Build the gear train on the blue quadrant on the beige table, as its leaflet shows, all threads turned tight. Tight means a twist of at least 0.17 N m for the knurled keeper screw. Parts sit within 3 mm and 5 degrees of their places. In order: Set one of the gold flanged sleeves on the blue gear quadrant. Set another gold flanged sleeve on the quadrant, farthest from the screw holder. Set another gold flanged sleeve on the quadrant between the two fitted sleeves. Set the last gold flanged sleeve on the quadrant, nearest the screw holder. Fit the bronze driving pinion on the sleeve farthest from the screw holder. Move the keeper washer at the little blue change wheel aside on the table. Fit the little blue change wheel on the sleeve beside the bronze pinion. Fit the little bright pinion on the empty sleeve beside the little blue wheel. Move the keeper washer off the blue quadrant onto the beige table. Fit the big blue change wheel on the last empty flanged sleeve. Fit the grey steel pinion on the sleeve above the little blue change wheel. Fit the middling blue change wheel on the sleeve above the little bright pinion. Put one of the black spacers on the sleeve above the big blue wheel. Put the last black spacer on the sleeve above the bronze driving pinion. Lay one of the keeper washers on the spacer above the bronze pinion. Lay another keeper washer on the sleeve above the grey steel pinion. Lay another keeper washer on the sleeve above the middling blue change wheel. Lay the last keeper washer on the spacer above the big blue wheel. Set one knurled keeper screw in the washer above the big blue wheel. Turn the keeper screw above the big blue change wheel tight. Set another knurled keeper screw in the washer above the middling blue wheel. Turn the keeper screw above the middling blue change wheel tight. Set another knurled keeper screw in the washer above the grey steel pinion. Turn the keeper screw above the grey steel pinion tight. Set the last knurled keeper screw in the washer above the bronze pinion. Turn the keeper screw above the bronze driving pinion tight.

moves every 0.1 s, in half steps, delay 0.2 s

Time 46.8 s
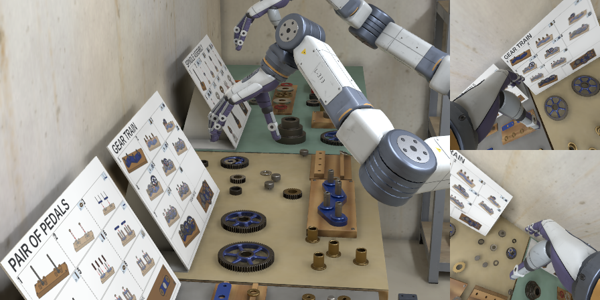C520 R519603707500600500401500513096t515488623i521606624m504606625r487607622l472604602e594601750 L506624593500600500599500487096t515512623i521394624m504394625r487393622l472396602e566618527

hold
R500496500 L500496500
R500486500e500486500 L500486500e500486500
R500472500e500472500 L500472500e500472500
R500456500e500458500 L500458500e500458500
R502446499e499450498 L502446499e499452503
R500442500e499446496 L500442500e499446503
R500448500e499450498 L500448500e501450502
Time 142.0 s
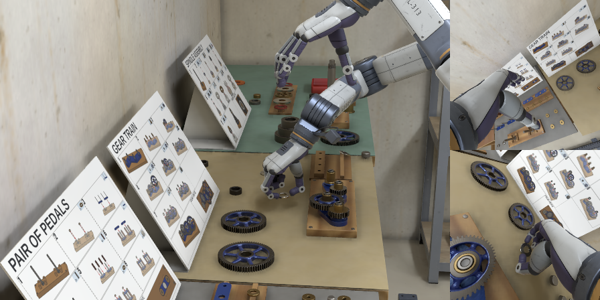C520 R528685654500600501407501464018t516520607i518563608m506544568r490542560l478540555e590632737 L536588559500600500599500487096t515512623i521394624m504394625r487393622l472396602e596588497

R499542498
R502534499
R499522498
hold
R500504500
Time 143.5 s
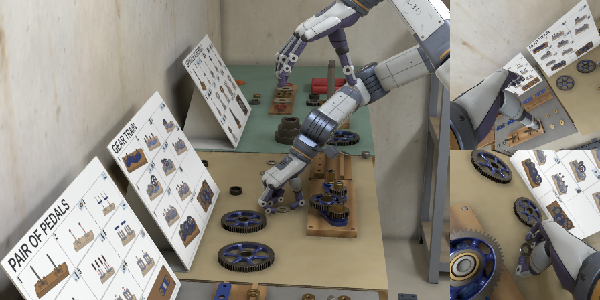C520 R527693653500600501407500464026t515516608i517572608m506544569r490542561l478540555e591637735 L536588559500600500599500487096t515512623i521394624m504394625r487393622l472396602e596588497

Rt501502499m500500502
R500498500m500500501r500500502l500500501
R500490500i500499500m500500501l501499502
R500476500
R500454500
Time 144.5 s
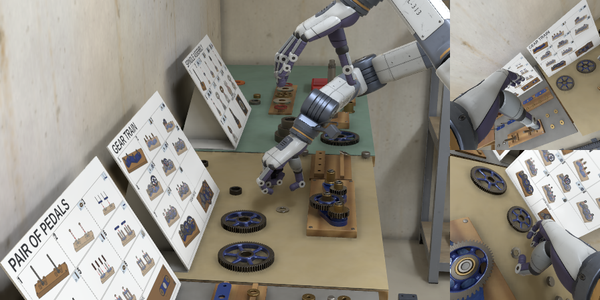C520 R528679653500600500407500464026t517519606i516576607m506544574r491540566l479539559e589631736 L536588559500600500599500487096t515512623i521394624m504394625r487393622l472396602e596588497

R500436500
R500454500
R500476500
hold
R500498500
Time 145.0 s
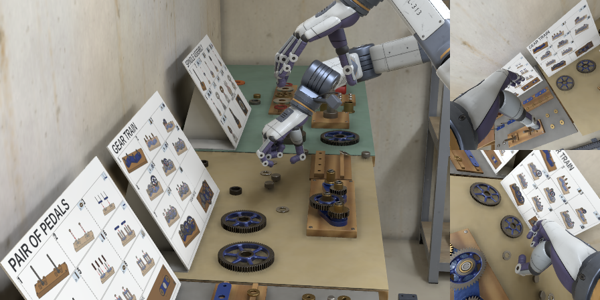C520 R528664653500600500407500464026t517519606i516576607m506544574r491540566l479539559e586623738 L536588559500600500599500487096t515512623i521394624m504394625r487393622l472396602e596588497

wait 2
Rt500499501i500501502m500500501
Rt501495509i500507511m499501512
Rt501486516i501518517m498514535
Rt500476515i505524513m499537546
Rt499477507i507519505m501557535
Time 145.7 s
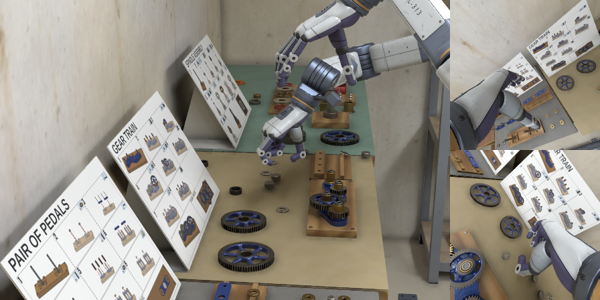C520 R528663653500600500407500464029t517517609i516579612m506543578r491540566l479539559e585623738 L536588559500600500599500487096t515512623i521394624m504394625r487393622l472396602e596588497

Rt499485501i506509500m502546515
Rt498493499i503503499m502527501
hold
hold
R493502486t500505501i500492501m500495500
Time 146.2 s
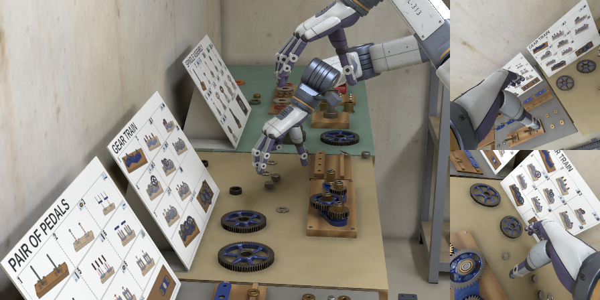C520 R528663653500600500407500464096t516489623i523605624m506603626r491540566l479539559e585623738 L536588559500600500599500487096t515512623i521394624m504394625r487393622l472396602e596588497

R485504467t500504501
R474508437500502500500t500507501m500494500
R464512415500504500500t500503501m500499500
R457516397500504500500t500507501i500497501m500498500r499500498l500500499
R455516391500504500500t500502500i500499500r499500500l499500500e450506395
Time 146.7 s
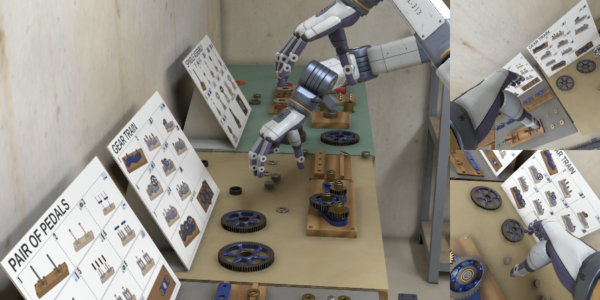C520 R525664648500600500407500464090t515493624i523597625m507600625r491540566l479539559e582624732 L536588559500600500599500487096t515512623i521394624m504394625r487393622l472396602e596588497

R455516391500504500500t500505501i500498501m500496501r500501498l500500498e455500391
R456514393501506502500t500498499i500502500m500499500r500500501l500500501e462496388
R454514395
R456516393499504503500
R456522393498504501500e480474384
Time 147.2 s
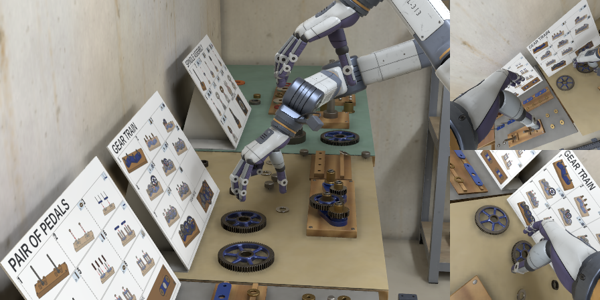C520 R514668622501600501405501468082t515499625i523596626m506597626r490540565l478539558e570625707 L536588559500600500599500487096t515512623i521394624m504394625r487393622l472396602e596588497

R460526398498504501500e481452386
R462528416501504502500e494464398
R472532436e506490414
R483532461499502503500
R491524482
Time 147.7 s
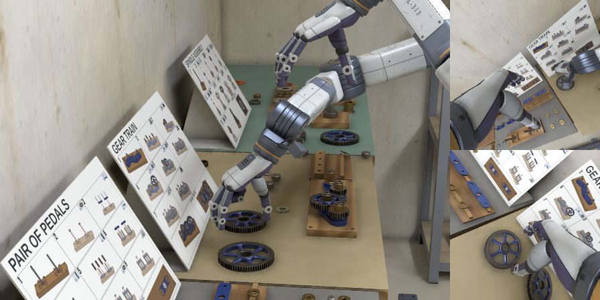C520 R504673597501600501404501471086t515496624i523597626m506598625r490540566l478539560e565619679 L536588559500600500599500487096t515512623i521394624m504394625r487393622l472396602e596588497

R497516497
R498508501
hold
hold
R500514500
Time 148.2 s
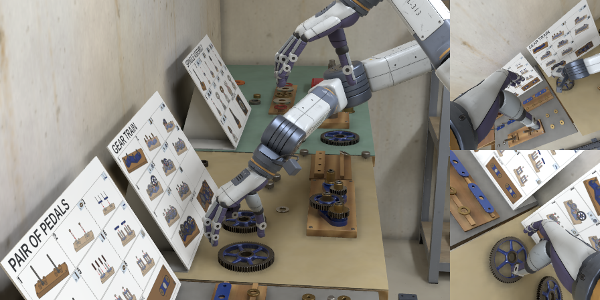C520 R501678592500600500404500472086t515496624i523597626m506598625r490540566l478539560e567620671 L536588559500600500599500487096t515512623i521394624m504394625r487393622l472396602e596588497

R500530500
R500544500
R500546500
R500538500
R500524500
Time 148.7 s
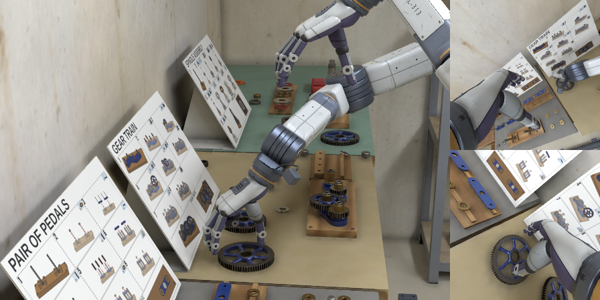C520 R501684592500600500404500472086t515496624i523597626m506598625r490540566l478539560e568623670 L536588559500600500599500487096t515512623i521394624m504394625r487393622l472396602e596588497

R500512500
hold
hold
hold
Rt500513500i500489500m500488500
hold
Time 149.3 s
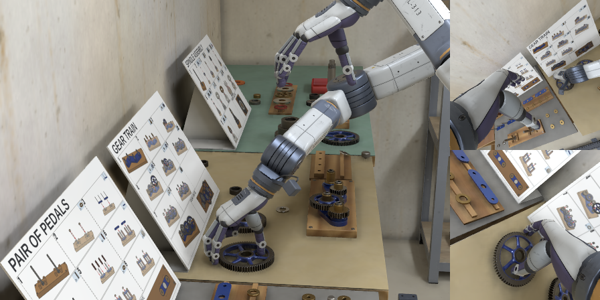C520 R501689592500600500404500471086t515496624i523597626m506598625r490540566l478539560e569626668 L536588559500600500599500487096t515512623i521394624m504394625r487393622l472396602e596588497

Ri500490500m500489500
Rt500504500i500501500m500498500
Rt500515500i500496500m500494499r500501498l501500498
Rt500525499i499491500m500490499r500500497
R500492500t501528498i499488500m500487498r500500497l501500497
R498474501t501528497i499487500m500485498r500500497
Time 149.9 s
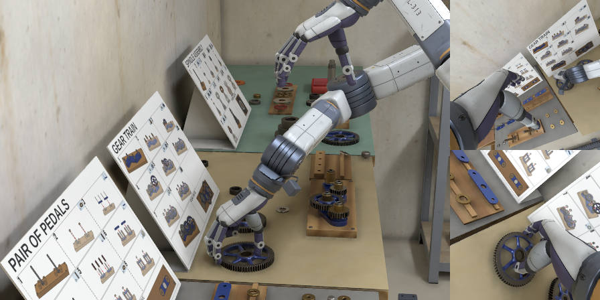C520 R501689592500600500404500472069t516505624i524589626m507589625r490540565l479539559e569626668 L536588559500600500599500487096t515512623i521394624m504394625r487393622l472396602e596588497

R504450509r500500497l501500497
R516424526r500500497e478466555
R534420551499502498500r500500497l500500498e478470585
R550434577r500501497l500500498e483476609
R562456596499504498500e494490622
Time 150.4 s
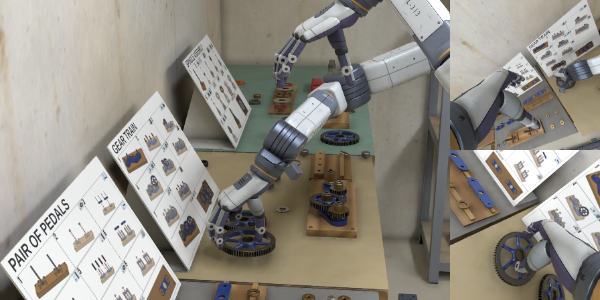C520 R503679595499600500404499472068t516506625i524589626m507589625r490540560l479539555e567623674 L536588558500600500599500487096t515512623i521394624m504394625r487393622l472396602e596588497

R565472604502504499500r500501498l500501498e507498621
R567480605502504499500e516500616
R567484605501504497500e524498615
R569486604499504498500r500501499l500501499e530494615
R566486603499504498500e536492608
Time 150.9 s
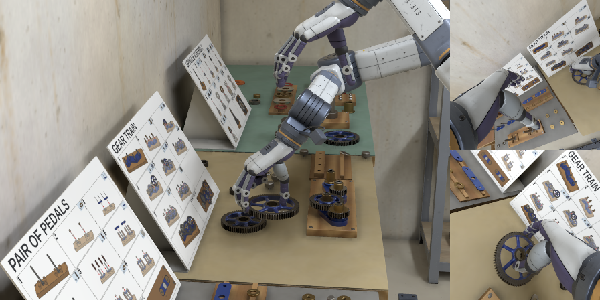C520 R518670618499600500403499475068t516506625i524589626m507589625r490541557l478540552e567620702 L536588559500600500599500487096t515512623i521394624m504394625r487393622l472396602e596588497

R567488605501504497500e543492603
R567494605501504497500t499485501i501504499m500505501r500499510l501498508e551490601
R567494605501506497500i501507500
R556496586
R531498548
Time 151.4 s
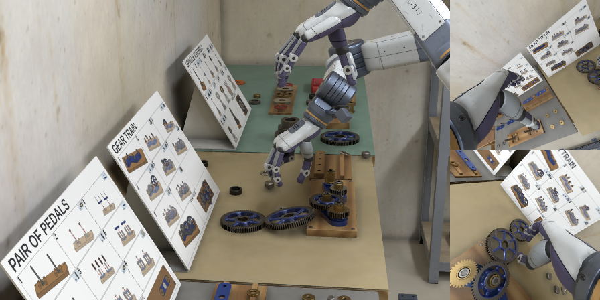C520 R534667644499600500402499478044t516521624i523580625m507579624r491540562l479539556e577618728 L536588559500600500599500487096t515512623i521394624m504394625r487393622l472396602e596588497

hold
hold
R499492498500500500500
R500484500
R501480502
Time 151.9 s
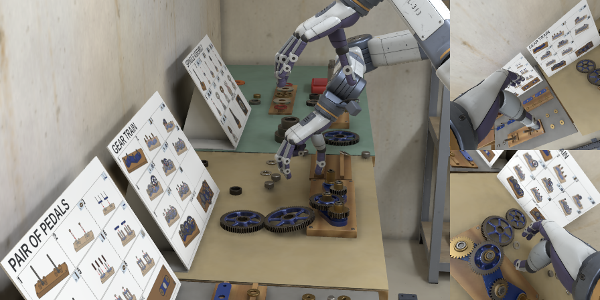C520 R540667652500600500402500480058t515510624i524584626m507583625r490541566l479539559e584618739 L536588559500600500599500487096t515512623i521394624m504394625r487393622l472396602e596588497

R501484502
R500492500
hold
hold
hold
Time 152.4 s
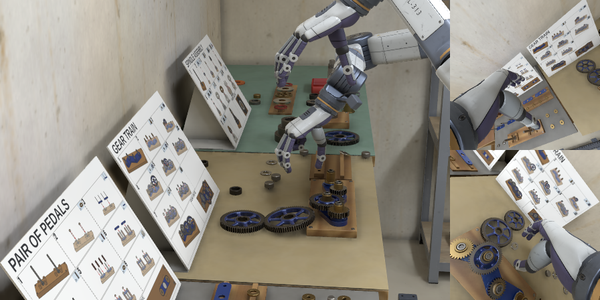C520 R540663652499600500402499480058t515510624i524584626m507583625r490541566l479539559e584616739 L536588559500600500599500487096t515512623i521394624m504394625r487393622l472396602e596588497

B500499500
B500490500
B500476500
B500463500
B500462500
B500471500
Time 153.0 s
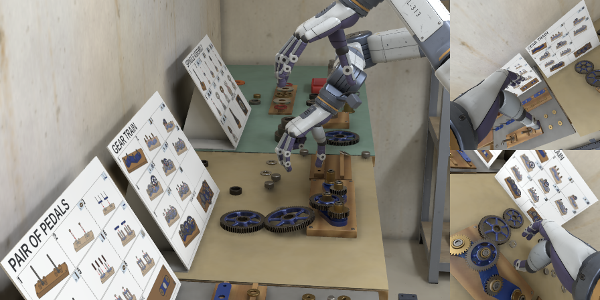C520 R541663657500600501402500480058t515510624i524584626m507583625r490541566l479539559e584616743 L537589563500600501599500487096t515512623i521394624m504394625r487393622l472396602e597588501

hold
hold
hold
hold
hold
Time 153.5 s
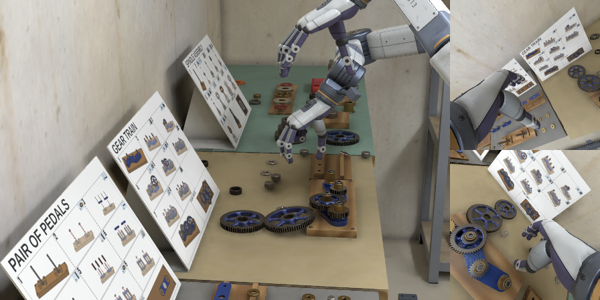C520 R542663667499600500402499480058t515510624i524584626m507583625r490541566l479539559e586616755 L538588574500600500599500487096t515512623i521394624m504394625r487393622l472396602e598588513

hold
hold
hold
R498500490500496500500t500497500i500503500m500504500
R495502487497490499500t500486500i500514500m500514500
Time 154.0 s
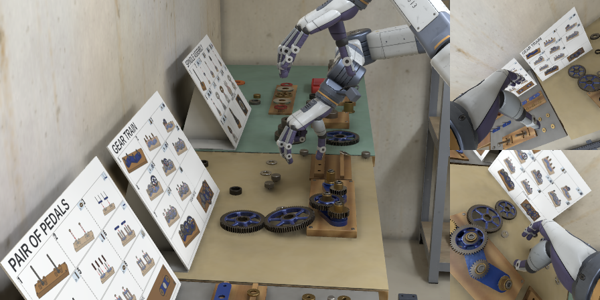C520 R542663667499600500402499480058t515510624i524584626m507583625r490541566l479539559e586616754 L538588574500600500599500487096t515512623i521394624m504394625r487393622l472396602e598588512

R491506476497478499500
R486508463495470498500
R484508451495464498500
R483508449494462496500
R483508449496460495500
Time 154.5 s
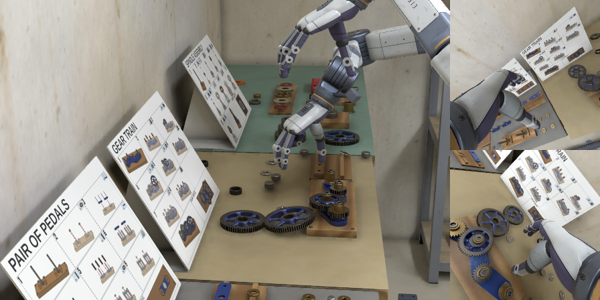C520 R540664661501600498406500465085t515497624i524597626m507597625r490541566l479539559e585616753 L538588574500600500599500487096t515512623i521394624m504394625r487393622l472396602e598588512

R483508449496460495500
R481508449494460496500e475488469
R483510449494462496500e477492466
R483508449496460495500
R483508449496460495500
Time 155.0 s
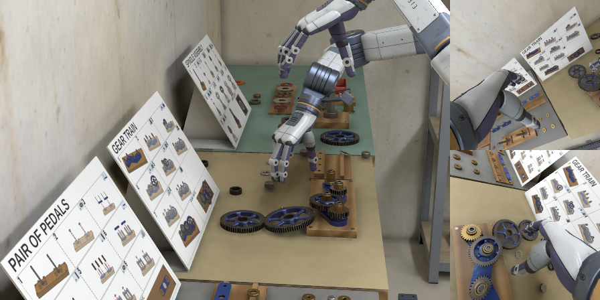C520 R536666649506600495423502436086t515496624i524598626m507597625r490541566l479539559e580615746 L538588574500600500599500487096t515512623i521394624m504394625r487393622l472396602e598588512

R481508449495460493500
R481510449497462493500
R483514449498462494500
R484518452499464496500
R487524460499470496500
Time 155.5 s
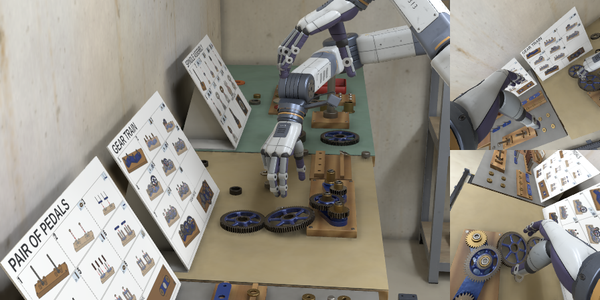C520 R531669636514599496449503414086t515496624i524598626m507597625r490541566l479539559e573615735 L538588574500600500599500487096t515512623i521394624m504394625r487393622l472396602e598588512

R491528469499478496500
R495530481499486498500
R496524491
R499514498500498500500
hold
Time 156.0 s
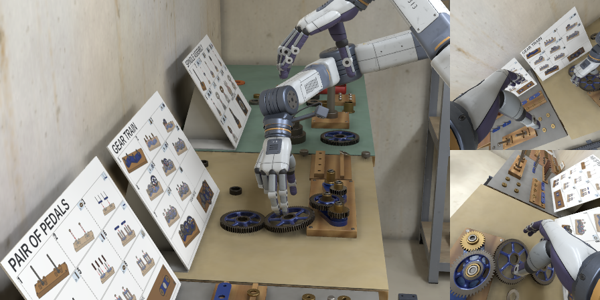C520 R529675628517599498467504406086t515496624i524598626m507597625r490541566l479539559e570620722 L538588574500600500599500487096t515512623i521394624m504394625r487393622l472396602e598588512

R498502501
hold
hold
hold
R501514502500502500500
R499528503500504500500
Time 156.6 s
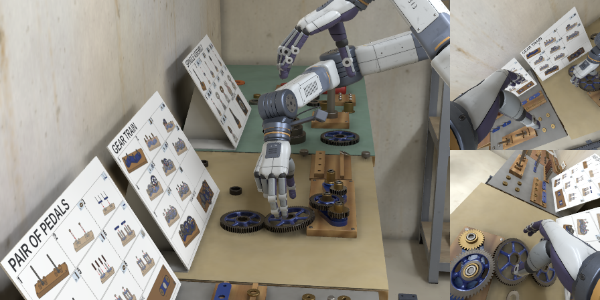C520 R529676628517598498468504405086t515496624i524598626m507597625r490541566l479539559e570621721 L538588574500600500599500487096t515512623i521394624m504394625r487393622l472396602e598588512

R500544504e504514499
R499546503
R501540502
R500526500
R500512500
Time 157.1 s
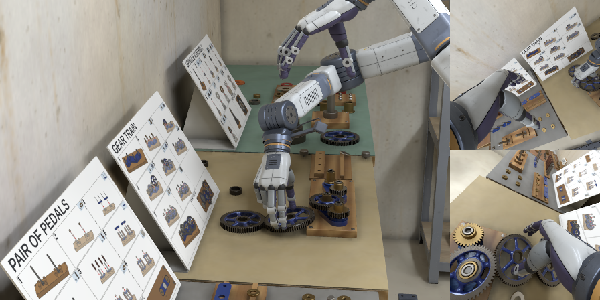C520 R529684629517598498466504406086t515496624i524598626m507597625r490541566l479539559e571624721 L538588574500600500599500487096t515512623i521394624m504394625r487393622l472396602e598588512

hold
hold
Rt500507500i500495500m500493500
Rt500513500i500489500m500487500
Rt500512500i500489500
R500500500500502500500t500499500i500497499m500495500
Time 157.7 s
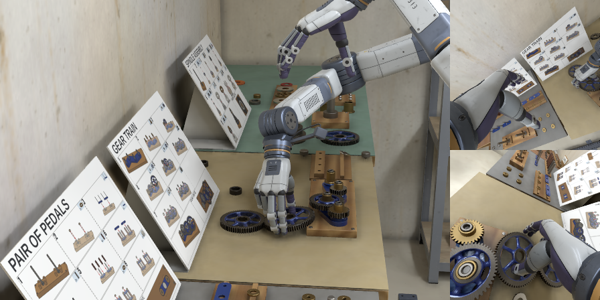C520 R529687629517598498466504406078t515500624i524594626m507593625r490541566l479539559e572626720 L538588574500600500599500487096t515512623i521394624m504394625r487393622l472396602e598588513

Rt500505500m500498500
Rt501517500i500495500m500493499r500500498l500500498
Rt502528499i499490501m499489499r500500497
Rt502529497i499488500m499487498l501500497
R499500498t501529497i499487500m500485498r500500497
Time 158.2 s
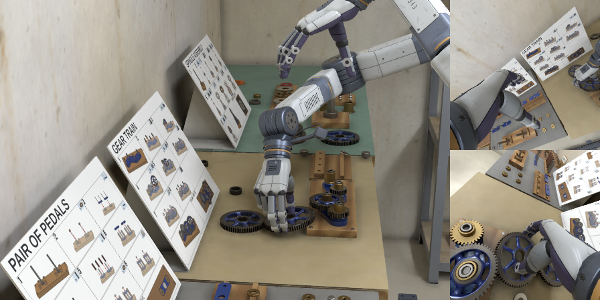C520 R529687629517598497465504406069t515504624i524588625m507588625r490541565l479539558e572626720 L538588574500600500599500487096t515512623i521394624m504394625r487393622l472396602e598588512

R498500494r500500497l501501497
R498496490
R499494485r500500497l500500498
R497488482l500500498
R497474486t502528497r499500497l500500498
